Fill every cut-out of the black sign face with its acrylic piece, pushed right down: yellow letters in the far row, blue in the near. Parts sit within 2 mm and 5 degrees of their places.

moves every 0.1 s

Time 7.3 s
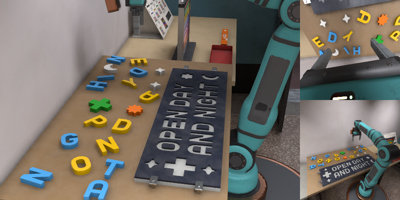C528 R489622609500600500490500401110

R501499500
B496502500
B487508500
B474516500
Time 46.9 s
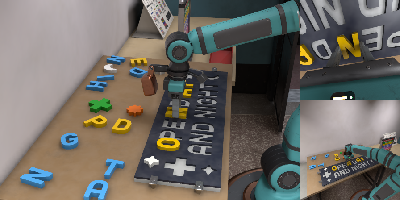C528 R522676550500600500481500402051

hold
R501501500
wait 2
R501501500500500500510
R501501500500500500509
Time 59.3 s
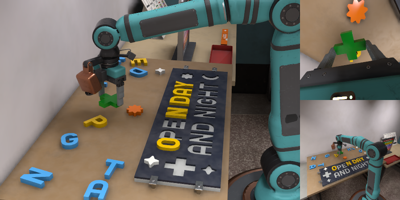C528 R468665550500600500570500429083

R551498430500526500500
R551499429499527500500
R551499429499527500500
R551499429499527500500
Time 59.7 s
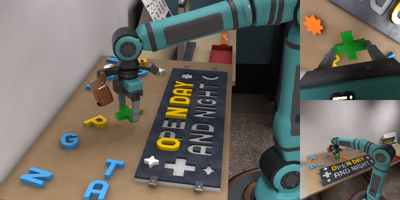C528 R485665527500600501546501411083

R551499430499527500500
R552499429499527500500
R552500430499527500500
R551501429499526500500
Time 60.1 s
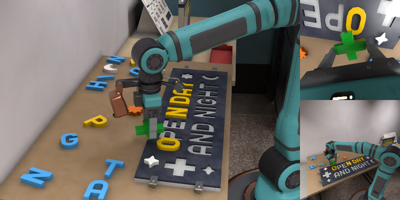C528 R501666504500600501516501401083

R550504430499526500500
R547508435499524499500
R543513442499522499500
R533514456499517499500
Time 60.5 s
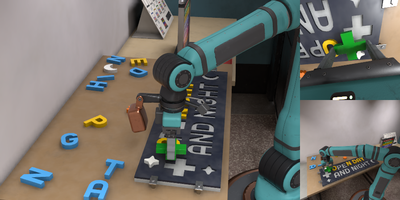C528 R514668485500600501492501400083

R523512469499512500500
R513507483
hold
hold
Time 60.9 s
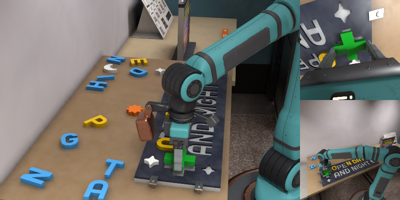C528 R520671477500600500482500402083

hold
hold
R501504500
R501509500
R501511499
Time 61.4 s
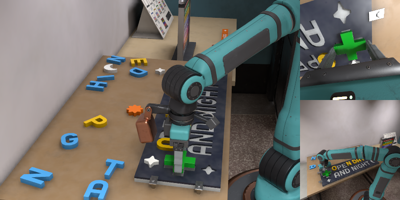C528 R520673477500600500482500402083

R502509500
hold
R503501502
R502500502
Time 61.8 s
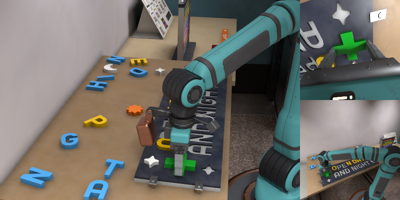C528 R521675477500600500482500402083

R501500503
R499500502
R498501501
R499503500
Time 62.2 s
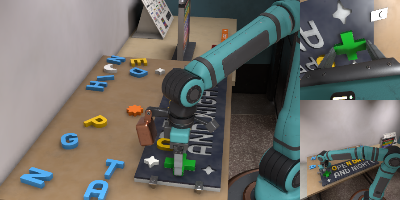C528 R520676477500600500482500402083

R501505500
R502503500
hold
hold
hold
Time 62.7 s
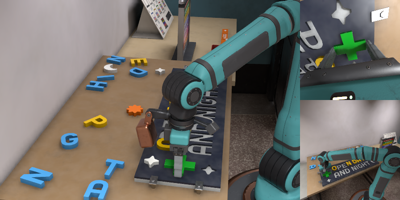C528 R520677477500600500482500402083

R501500500500500500510
R501500500500500500509
hold
R501499501
R501495501
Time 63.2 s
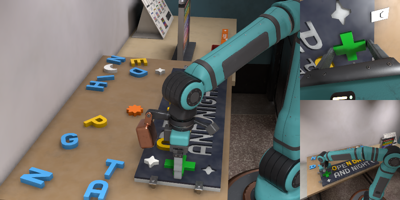C528 R520677477500600500482500402092

R501487501
R498479500
R493474498
R483475494500500500469
